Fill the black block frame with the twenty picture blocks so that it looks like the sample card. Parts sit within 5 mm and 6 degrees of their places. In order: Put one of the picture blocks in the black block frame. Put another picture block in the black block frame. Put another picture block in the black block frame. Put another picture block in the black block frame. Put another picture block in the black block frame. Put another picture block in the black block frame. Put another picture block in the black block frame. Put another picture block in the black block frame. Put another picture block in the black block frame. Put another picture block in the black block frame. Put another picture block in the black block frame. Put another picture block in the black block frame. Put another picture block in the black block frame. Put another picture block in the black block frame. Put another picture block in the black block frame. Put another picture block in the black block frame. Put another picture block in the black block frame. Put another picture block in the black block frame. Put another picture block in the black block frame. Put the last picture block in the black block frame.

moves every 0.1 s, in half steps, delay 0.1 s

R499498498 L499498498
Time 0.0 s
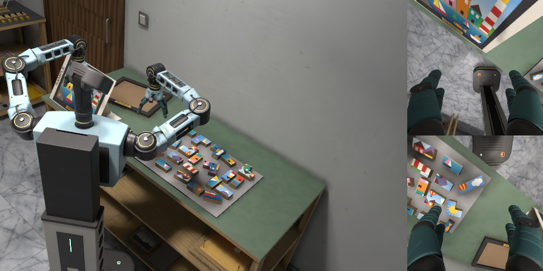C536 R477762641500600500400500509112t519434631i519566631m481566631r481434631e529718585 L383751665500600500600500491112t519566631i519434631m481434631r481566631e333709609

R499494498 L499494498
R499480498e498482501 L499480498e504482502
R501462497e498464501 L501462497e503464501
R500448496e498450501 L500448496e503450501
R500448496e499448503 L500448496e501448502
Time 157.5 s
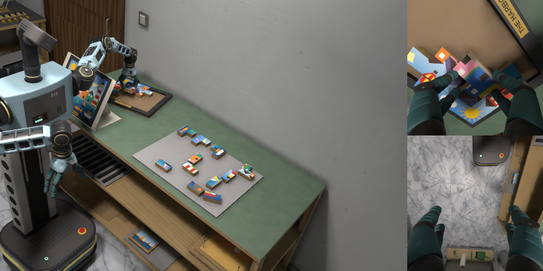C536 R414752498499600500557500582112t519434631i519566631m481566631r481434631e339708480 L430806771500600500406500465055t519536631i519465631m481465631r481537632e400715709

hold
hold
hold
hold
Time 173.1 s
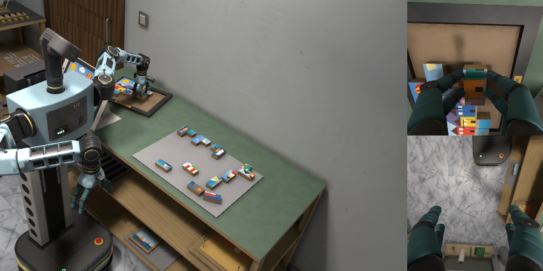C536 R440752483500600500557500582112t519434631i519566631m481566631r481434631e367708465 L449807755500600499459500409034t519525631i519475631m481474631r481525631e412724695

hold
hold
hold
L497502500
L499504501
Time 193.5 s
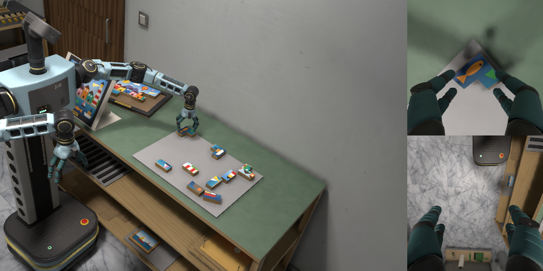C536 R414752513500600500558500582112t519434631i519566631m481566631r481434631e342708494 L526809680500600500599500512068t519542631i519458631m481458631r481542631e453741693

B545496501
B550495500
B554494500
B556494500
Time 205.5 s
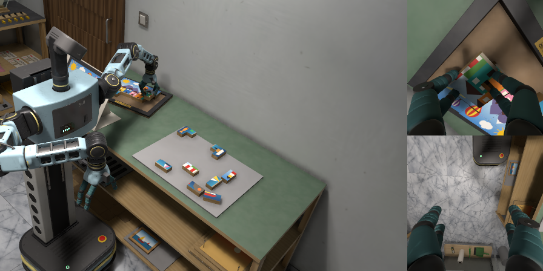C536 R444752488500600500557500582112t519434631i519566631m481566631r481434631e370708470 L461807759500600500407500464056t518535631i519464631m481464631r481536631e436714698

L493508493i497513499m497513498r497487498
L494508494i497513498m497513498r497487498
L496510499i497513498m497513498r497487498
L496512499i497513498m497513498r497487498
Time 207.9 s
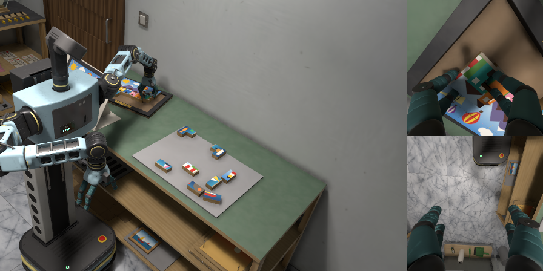C536 R444752488500600500557500582112t519434631i519566631m481566631r481434631e370708470 L460812760500600500407500464060t518537631i519462631m481462631r481538631e436718698

hold
Lt500501500
Lt500501500
hold
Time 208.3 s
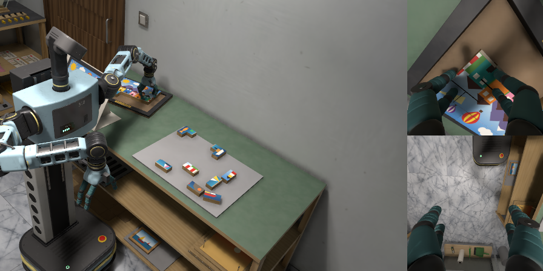C536 R444752488500600500557500582112t519434631i519566631m481566631r481434631e370708470 L460812760500600500407500464065t518540631i519459631m481460631r481540631e436718698

hold
L499492499
L499486499
L499486499
L499490499
hold
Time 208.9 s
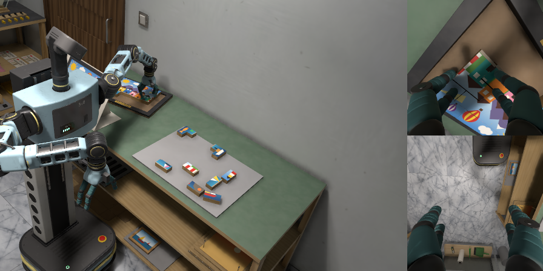C536 R444752488500600500557500582112t519434631i519566631m481566631r481434631e370708470 L460810760500600500407500464065t518540631i519459631m481460631r481540631e436717698

hold
hold
Le489504503
Le470512506
Le452520508
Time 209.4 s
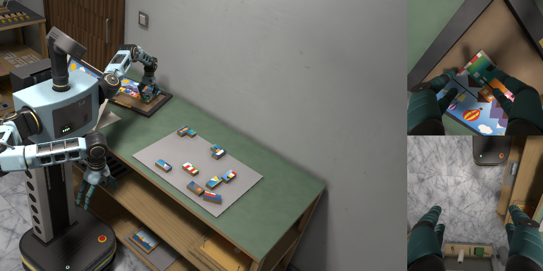C536 R444752488500600500557500582112t519434631i519566631m481566631r481434631e370708470 L460810760500600500407500465065t518540631i519459631m481460631r481540631e435717698

Le443532510
Le442540509
Le445546506
Le449554505
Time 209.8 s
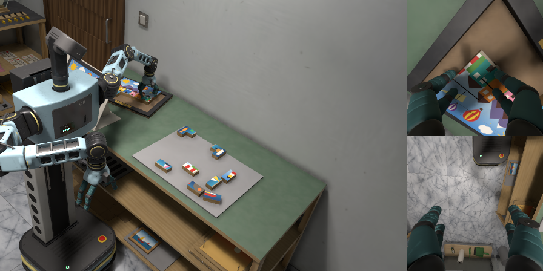C536 R444752488500600500557500582112t519434631i519566631m481566631r481434631e370708470 L460810760500600499406500465065t518540631i519459631m481460631r481540631e426722700

Re500500500 Le453562500
Le458570496
Le469568494
hold
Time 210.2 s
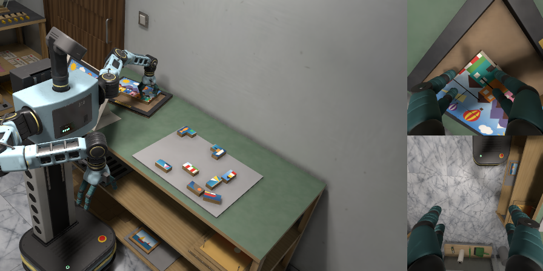C536 R444752488500600500557500582112t519434631i519566631m481566631r481434631e370708470 L460810760500600499406500465065t518540631i519459631m481460631r481540631e419732700

hold
hold
hold
hold
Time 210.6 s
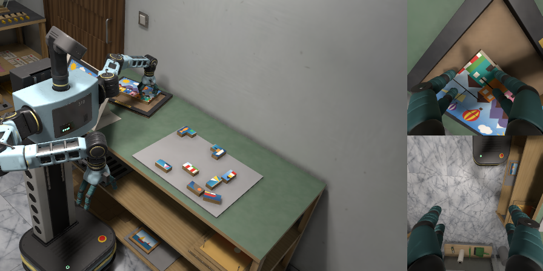C536 R444752488500600500557500582112t519434631i519566631m481566631r481434631e370708470 L460810760500600500407500464065t518540631i519459631m481460631r481540631e418735699

L500498497t500498500i500501500m500501500r500498500
L506494483500506500500t500495500i500510500m500505500r500495500
L512490463500514500500t500495500
L525486431500528500500t500495500i500505500m500505500r500495500
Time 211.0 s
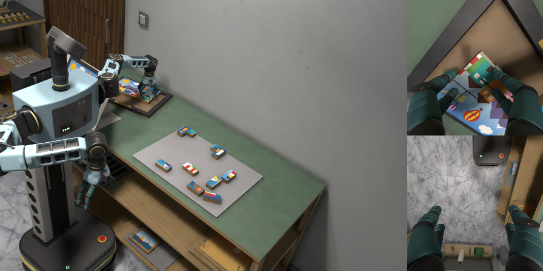C536 R444752488500600500557500582112t519434631i519566631m481566631r481434631e370708470 L461810758500600500406500467055t518537631i519465631m481463631r481537631e417734699

L539484399501542499500t500495500i500504500m500505500r500495500
Re501500501 L552484369500554500500t500495500m500505500r500495500e462438495
L561486347500562500500t500499500m500502500r500498500e489408497
L564490333497566500500t500496499i500509498m500508499r500493499e518388496
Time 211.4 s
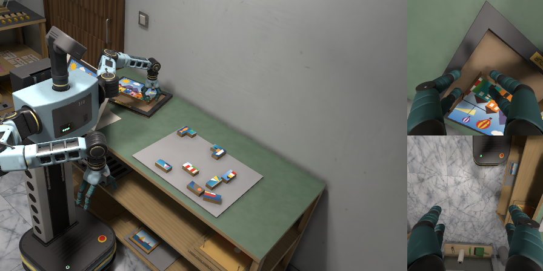C536 R443752488500600500557500582112t519434631i519566631m481566631r481434631e370708470 L469807741500600502400500491047t518532631i519468631m481467631r481533631e410726698

L566494326497568500500t500498500i500503499m500503500r500497500e548380492
L564498322496568501500t500494500i500508499m500508499r500492499e560400490
L563500323496568501500t500501501i500497501m500499501r500501501
L563500323496570501500
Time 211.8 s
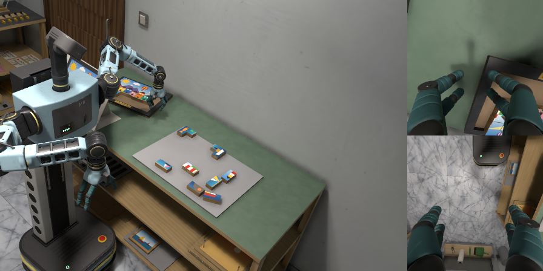C536 R444752488500600500557500582112t519434631i519566631m481566631r481434631e370708470 L480806715500600502404499528037t518528631i519474630m481473631r481527630e418709697

L564500324496570501500e561490500
L566500326496570501500t500501500m500498500r500502500e571506501
L567500327497570500500e575520503
L567498327497570500500
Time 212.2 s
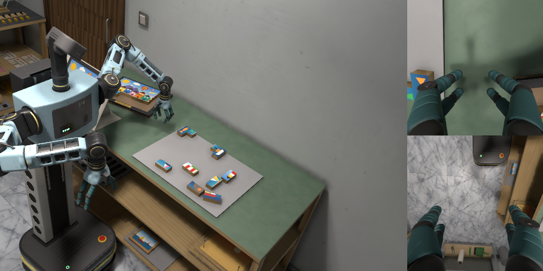C536 R444752488500600500557500582112t519434631i519566631m481566631r481434631e370708470 L491806688499600501421499561044t518531631i519470631m481470631r481530631e428709697

L567498327497570500500
L567498327497570500500
L567500327499570499500
L566500329499568499500
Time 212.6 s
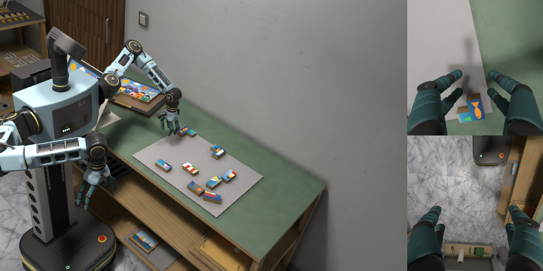C536 R444752488500600500557500582112t519434631i519566631m481566631r481434631e370708470 L502806661499600501449499586044t518531631i519470631m481470631r481531631e445715696

L566500329499568499500
L566500329499568499500
L566502329499570499500
L567502327499570499500
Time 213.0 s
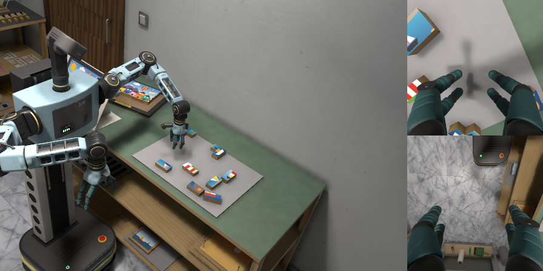C536 R444752488500600500557500582112t519434631i519566631m481566631r481434631e370708470 L515807632499600501489499599044t518531631i519470631m481470631r481531631e465726687

L567504327497568497500
L567504327497568497500e600564376
L566504329499568499500
L568504329500570497500
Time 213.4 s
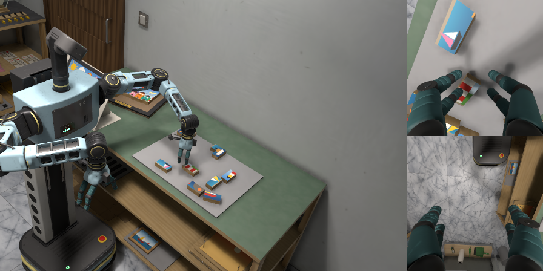C536 R444752488500600500557500582112t519434631i519566631m481566631r481434631e370708470 L524808608499600500521500598044t518531631i519470631m481470631r481531631e481737669

L567504333500568497500
L561506344500564497500
L552506364499556496500
L539508396499542496500
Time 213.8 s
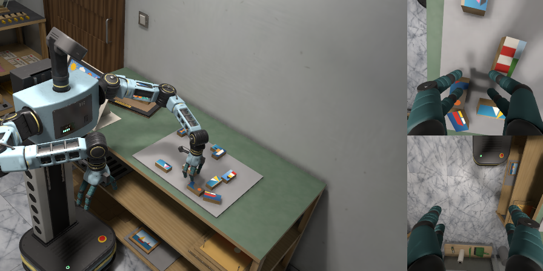C536 R444752488500600500557500582112t519434631i519566631m481566631r481434631e370708470 L535809583499600501554500584044t518531631i519470631m481470631r481531631e490743644

L528506428499530496500
L516506459
hold
hold
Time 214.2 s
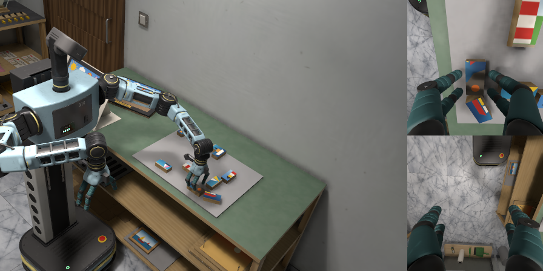C536 R444752488500600500557500582112t519434631i519566631m481566631r481434631e370708470 L538810574500600501564500577044t518531631i519470631m481470631r481531631e491744633

hold
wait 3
L499498504
L499500504
hold
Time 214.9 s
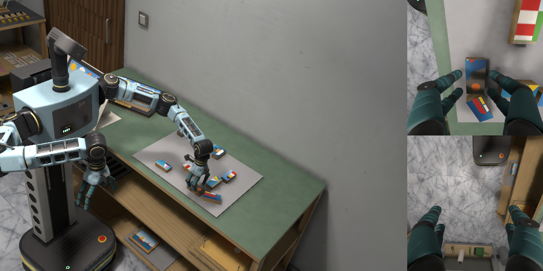C536 R444752488500600500557500582112t519434631i519566631m481566631r481434631e370708470 L539810574500600500564499577044t518531631i519470631m481470631r481531631e491744634

hold
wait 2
L499502501
L499508501499502501500
L499512501
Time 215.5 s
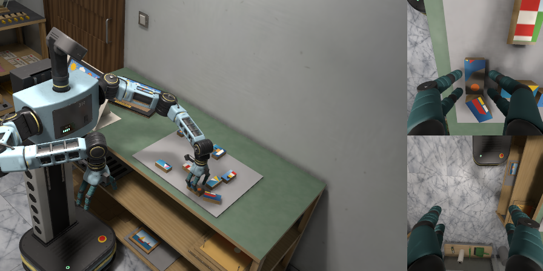C536 R444752488500600500557500582112t519434631i519566631m481566631r481434631e370708470 L539811574500600500564500577044t518531631i519470631m481470631r481531631e491744633

L497514500
L497514500500500500500
L497514500
L497514503
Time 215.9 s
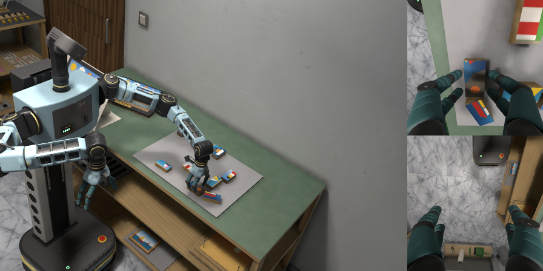C536 R444752488500600500557500582112t519434631i519566631m481566631r481434631e370708470 L539813574500600500565500576044t518531631i519470631m481470631r481531631e491745633

L497514503
L497510503
L499506501
hold
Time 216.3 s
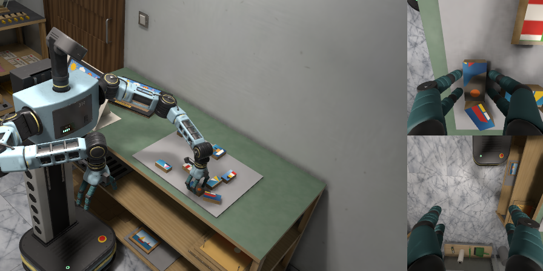C536 R444752488500600500557500582112t519434631i519566631m481566631r481434631e370708470 L539815574500600500565500576044t518531631i519470631m481470631r481531631e491746632

Lt500496500i500504500m500504500r500496500
Lt500493500i500505500m500506500r500494500
Lt500496499i500507499m500507499r500493499
Lt500492498i500513497m500513497r500488497
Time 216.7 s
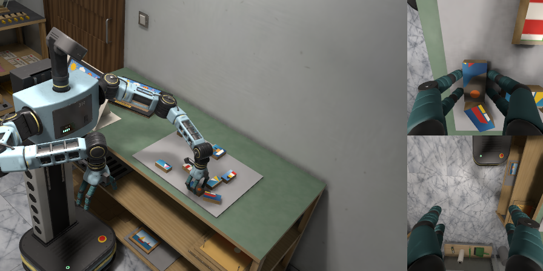C536 R444752488500600500557500582112t519434631i519566631m481566631r481434631e370708470 L539816574500600500565500576037t518526631i519473631m481473631r481527631e491746632

Lt500491497i500517495m500516495r500485496
Lm500515496
Lt500491498i500515496m500514496
Li500514496
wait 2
L497486500
L497474500
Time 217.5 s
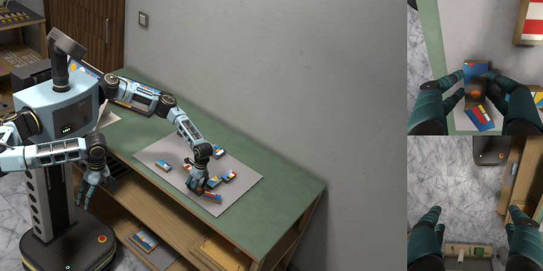C536 R444752488500600500557500582112t519434631i519566631m481566631r481434631e370708470 L539815574500600500565500576035t518526630i519475631m481475631r481526631e491746632

L499456501
L497446506500502500500
L493450515500510500500
L487462529500522500500
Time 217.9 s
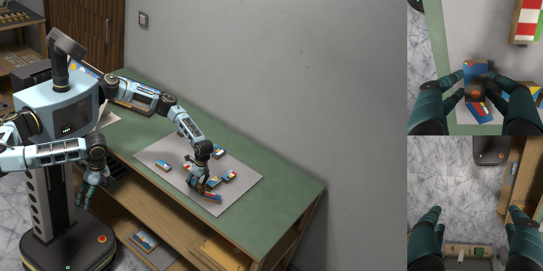C536 R444752488500600500557500582112t519434631i519566631m481566631r481434631e370708470 L539809574500600500565500576035t518526630i519475631m481475631r481526631e492743635

L479474553500542500500
L469482577500562500500
L461486601500580500500
L452490618500592500500
